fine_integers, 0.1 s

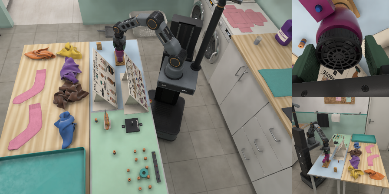R -49 -496 191, 0 -1 -100, -4 100 -1, 71. Base. Camera 1164 -21 1347, -56 -9 -83, -26 96 7
-4940,-49571,19069,664,-31396,104,7066,0,0,0

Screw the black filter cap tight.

-4954,-49563,19075,634,-31397,104,5466,-12,0,-1
